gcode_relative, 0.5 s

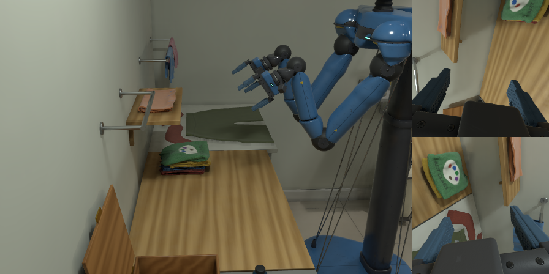R 572 -149 408, 83 0 -56, 56 0 83, 94. L 571 111 407, 83 0 -56, -56 0 -83, 94. Base. Camera 777 1715 901, -2 -92 -38, -100 3 -1

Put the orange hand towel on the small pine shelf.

M2
